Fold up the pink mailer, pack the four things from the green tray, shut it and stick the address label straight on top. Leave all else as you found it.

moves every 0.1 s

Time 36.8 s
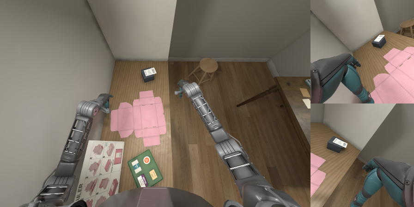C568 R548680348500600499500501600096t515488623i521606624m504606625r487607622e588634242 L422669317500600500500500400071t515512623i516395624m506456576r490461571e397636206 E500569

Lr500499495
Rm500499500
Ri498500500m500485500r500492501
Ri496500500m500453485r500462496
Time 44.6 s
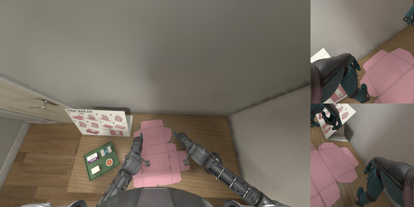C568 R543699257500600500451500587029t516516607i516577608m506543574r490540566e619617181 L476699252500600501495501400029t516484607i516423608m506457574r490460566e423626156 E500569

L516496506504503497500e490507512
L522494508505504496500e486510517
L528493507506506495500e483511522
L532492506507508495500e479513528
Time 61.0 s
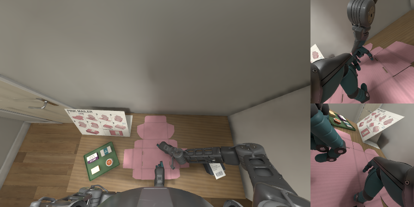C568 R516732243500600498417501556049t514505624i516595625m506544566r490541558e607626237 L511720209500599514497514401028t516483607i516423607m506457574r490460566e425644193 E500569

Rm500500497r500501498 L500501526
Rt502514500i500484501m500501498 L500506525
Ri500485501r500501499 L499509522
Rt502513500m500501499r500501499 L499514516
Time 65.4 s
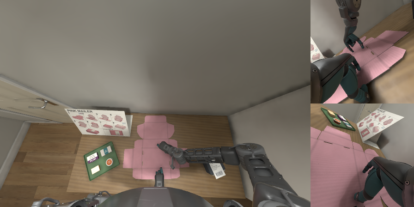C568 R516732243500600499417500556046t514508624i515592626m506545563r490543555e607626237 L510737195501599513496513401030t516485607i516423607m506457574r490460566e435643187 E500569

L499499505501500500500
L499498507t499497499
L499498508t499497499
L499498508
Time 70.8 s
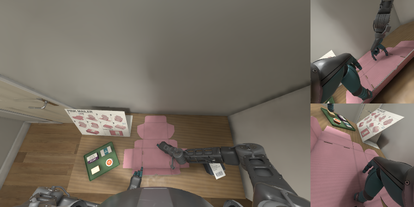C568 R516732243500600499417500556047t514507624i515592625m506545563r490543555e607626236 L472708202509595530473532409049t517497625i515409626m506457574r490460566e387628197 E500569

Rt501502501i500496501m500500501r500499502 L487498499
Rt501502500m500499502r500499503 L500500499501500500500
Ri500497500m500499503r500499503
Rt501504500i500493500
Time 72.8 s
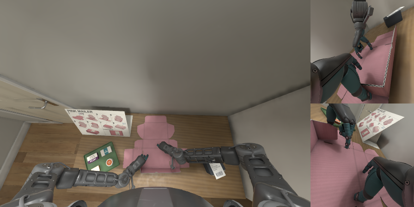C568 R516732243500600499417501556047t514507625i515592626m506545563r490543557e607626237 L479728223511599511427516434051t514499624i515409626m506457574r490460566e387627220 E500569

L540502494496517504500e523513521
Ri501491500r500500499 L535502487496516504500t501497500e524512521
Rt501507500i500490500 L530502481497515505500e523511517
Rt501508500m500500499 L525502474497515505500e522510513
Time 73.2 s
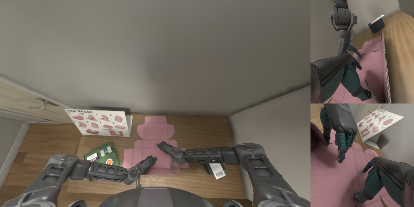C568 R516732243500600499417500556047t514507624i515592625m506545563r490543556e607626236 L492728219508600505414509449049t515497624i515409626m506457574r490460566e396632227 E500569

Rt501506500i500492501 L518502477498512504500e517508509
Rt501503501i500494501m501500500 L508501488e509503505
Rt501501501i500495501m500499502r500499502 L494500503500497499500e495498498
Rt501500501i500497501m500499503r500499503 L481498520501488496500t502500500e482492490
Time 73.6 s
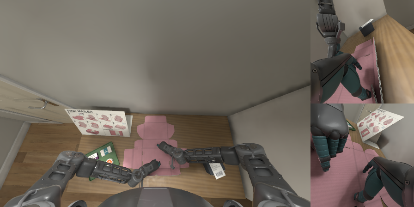C568 R516733243500600499417501556046t514507624i515592625m507545563r490543556e607626237 L497729214505600503409506460048t515496624i515409626m506457574r490460566e400633229 E500569

Rt501499500m500499504r500499504 L467498527503481494500e472488482
Rm500500504r500499503 L458498523504479494500e469485477
Rt501502500i500495500 L455498511504480494500t500501500e472485476
Rt501504501i500493501m499500500 L457497501504481494500t499501500e477487476
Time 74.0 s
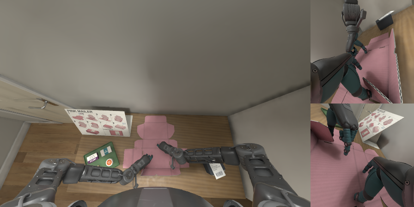C568 R516732243499600499417500556046t514507624i515592626m507544568r490541560e607626236 L485728222510599508421513440048t516496624i515409626m506457574r490460566e388628222 E500569

Rm500500498r500501498 L468498496504486496500
Rt501503501i500494501m500500497 L483499495503492498500t499501500
Ri501495500m500500499
Rt502505500i501492500m500500499
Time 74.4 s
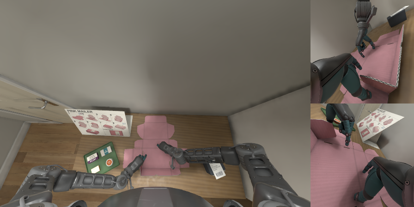C568 R516732243500600499417500556046t514507624i515592626m506544566r490542558e607626237 L474727222513598514433519429049t515497624i515409626m506457574r490460566e384625217 E500569

Rm500501499r500500499
Rt501504500i500494501
Rt501501501i500496501 L500500501499502500500t500499499i500502498
Rt501500501i500497501m500499502r500499502 L500495508499510501500t501492493i500510485
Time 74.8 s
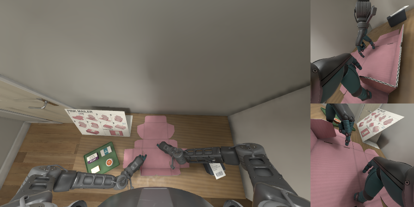C568 R516732243500600499417501556047t514507624i515592625m506545565r490542558e607626237 L474727222513598514433519429049t515497624i515409626m506457574r490460566e384625217 E500569

Rt501499501i500498501m500499503r500499503 L498490517498519503500t501488484i501512482
Rt501498500m500499504r500499504 L496489523498521503500t500490484i501508485
Rm500500503 L493493525498518502500t499498491
Rt501502500i500495500 L489499527499513501500t499500499i500501500e493485521
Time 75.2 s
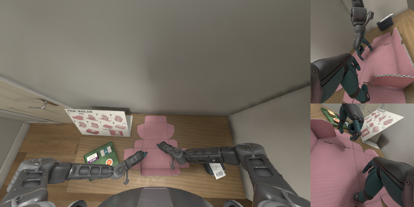C568 R516732243500600499417500556046t514507624i515592626m506544569r490541561e607626236 L473724230513599508416515448030t516485608i516422607m506457574r490460566e379619225 E500569

Rt501504501i500493501m500500499r500500499 L485505531499508501500t500495499i500505499m500500498r500500498
Rt501505501i500492501m500500497r500500497 L483509534t500498499i500502499m500499500r500500499
Rt501504501i500493501 L482512534t501499498i500499500m500500501r500500501
Rt501503500i500494500m500500497r500501498 L481513535500501500500m500500501r500500501
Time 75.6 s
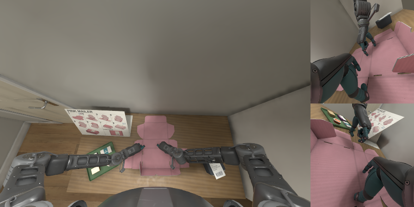C568 R516732243500600499417500556046t514507624i515592626m506544567r490541559e607626237 L466727243512599506413514454027t515483608i516425607m506456574r490460565e378615230 E500569

Rt501505500i500492500r500501498 L481514533
Rm500501498 L488521521e507509499
Rt501503501i500494501r500501499 L496527507e513516499
Rt501502501i500496501m500500501 L502521499500500499500
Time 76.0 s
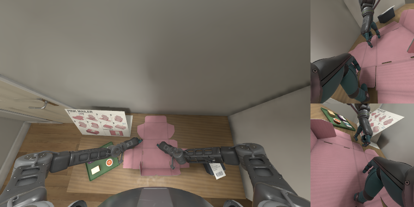C568 R516732243500600499417500556047t514506624i515592625m506545565r490542557e607626237 L461733252512599506412513454029t516483607i516423608m506456574r490460566e380618230 E500569

Rt501501501i500497501r500500502
Rt501499500i500497500m500499503r500499503
Rt501499500i500498500m500499503r500499503
Rm500500504r500499503
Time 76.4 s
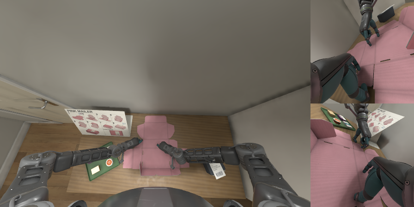C568 R516732243500600498417501556046t514507624i515592625m506544567r490542560e607626237 L461736252512599506412514454028t516483607i516423608m506456574r490460566e382619229 E500569

Rt501498501i500499501m500500503 L500502499t499501500
Rm500500503r500499502
Rr500499502 L502502499
Rt501497500m500500502 L506502499
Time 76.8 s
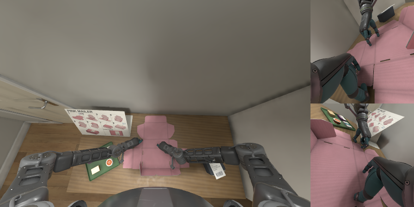C568 R516732243500600498417501556046t514507625i515592625m506543571r490541563e607626237 L461737252512599506412514454028t516483606i516423608m506456574r490460566e382619229 E500569

Rt501500500i500498500m500500501 L511501499t500502500
Rt501501500i500497500m500500499r500501499 L514500500
Rm500500497r500501498 L514500499
Rt501500501i500498501
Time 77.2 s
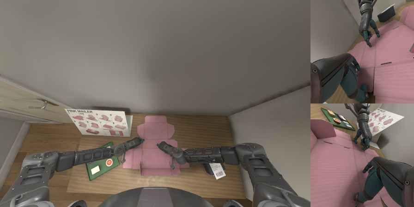C568 R516732243500600499417501556046t514507624i515592625m506544570r490541562e607626237 L465736253512599506412514454029t515484607i516423608m506456574r490460566e383621230 E500569

Ri500498501m500500499
Rt501499500i500499500m500500501r500500501 Lt502501500
Ri500499500
Rt501501500i500497500 L501500499500500500500
Rt501500501i500497501r500500499 L501499498
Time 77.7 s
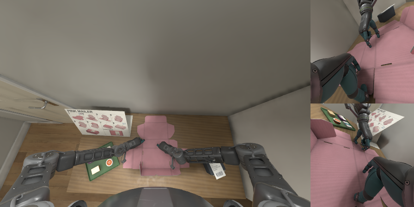C568 R516732243500600499417501556046t514507624i515592625m506544570r490541563e607626237 L466736253512599506412514454029t515484607i516423608m506456574r490460566e383621230 E500569

Rt501499501i500498501r500500499 L500497498t502500500
Ri500499501 L490496498
Rt501498500r500500501 L480497499t500499500
Rt501499500i500497500 L482501499t499499500
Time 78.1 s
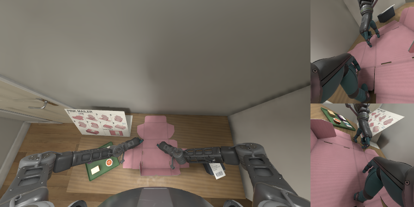C568 R516732243500600499417501556046t514507625i515592626m506544570r490541562e607626237 L462735252512599506412513454029t517484607i516423608m506456574r490460566e381619229 E500569

Rt501503500i500494500m500500499r500500499 L493504499
Ri500494501m500500497r500500497 L501504499
Rt501502501i500495501
Rt501501501i500496501 L500501499
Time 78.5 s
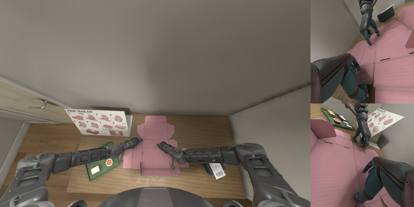C568 R516732243500600499417501556046t514507624i515592625m506544568r490541560e607626237 L460736252512599506412514454029t516483607i516423608m506456574r490460566e381619228 E500569

Rt501500500i500497500
Rt501501500i500496500r500500501
hold
Rt501500501i500497501m500500501 L500501499
Rt501499501r500500501 L500502499
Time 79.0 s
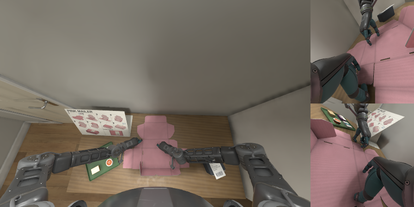C568 R516732243500600499417501556046t514507624i515592625m506544568r490541560e607626237 L460736252512599506412514454029t516483607i516423608m506456574r490460566e381619228 E500569

Ri500498501m500500502r500500501 L500502499
Rt501498500i500499500m500500502r500500502 L503503499
Rt501499500i500498500m500500502 L508503500
Rt501500500i500497500 L513504500
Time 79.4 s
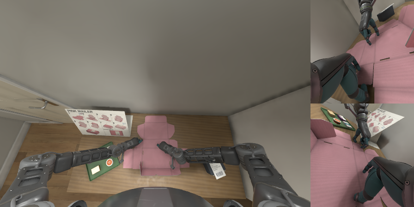C568 R516732243500600499417500556047t514506624i515591625m506543570r490541562e607626237 L461737252511599506412513454029t516484607i516423608m506456574r490460566e382620228 E500569

Rt501500501i500499501 L518503500
Rt502500501 L519503500
Ri501501501 L518503500
Rt502500500i501502500m500500501r500499501 Lt503497499
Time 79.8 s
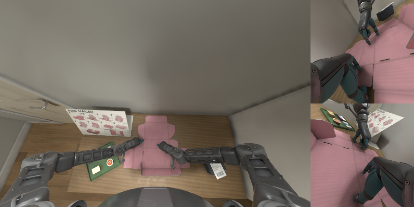C568 R516732244499600499417500556047t513504624i514589626m506543570r490541563e608626236 L462737252510599505412511454032t513486608i516423608m506456574r490460566e383620229 E500569

Lt504496499
R510514497i501503500m500500501 Lt505495499
Rm500500501r500500501 Lt505495498
Rm500500501 Lt505494498
L516502500t506494498
Rm500500501 L515497500t506494498
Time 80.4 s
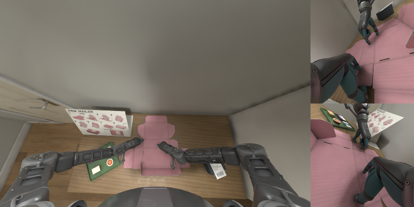C568 R516732243499600499417500556047t513504624i514590625m506543572r490540564e608626236 L462737252509599506412511455031t514485607i516423608m506456574r490460566e383620229 E500569

L515491499t506494498
L514486499501499497500t506493497
Rr500500501 L512483498
L514481498
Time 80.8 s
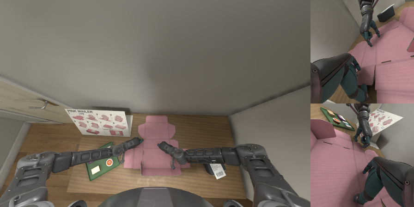C568 R516732244499600500417500556048t513503624i514589625m506543573r490540564e608626236 L463734253511599507412512454029t515484608i516423608m506456574r490460566e380618229 E500569

R506514497 L518477498
R506515497 L523476498t505495497e499491518
L527478498
L531482497t504499499
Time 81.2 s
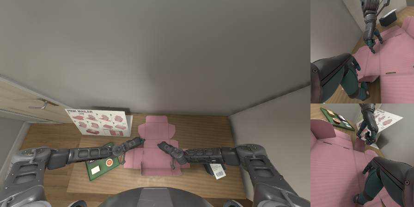C568 R516732244499600500417499556049t513503624i514589625m506543573r490540565e608626236 L469723253512599507412514454024t518478605i516423608m506456574r490460566e379614235 E500569

L533487497t502501500
L533493497t501503501
L533499498499500500500t499504501e522511519
L531506499t497504502
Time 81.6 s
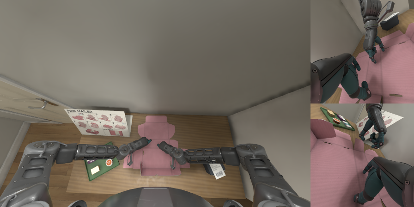C568 R516732243499600499417500556048t513504624i514590625m506543573r490540565e607626236 L482720252513599506412514454025t520480605i516423608m506456574r490460566e385617242 E500569

L528511500t496503501
L523519500
L518523501
L512523502
